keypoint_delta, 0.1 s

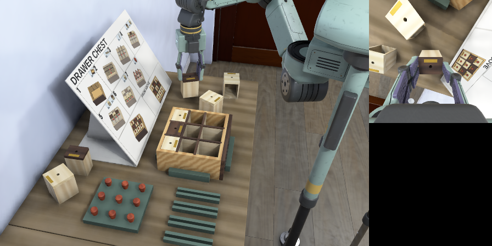R 18 616 964, -1 100 0, -98 -1 -20, 51. Base. Camera 720, 0 65 76, 100 0 0

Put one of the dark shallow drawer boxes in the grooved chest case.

R500484500490501498510501502 B500500500
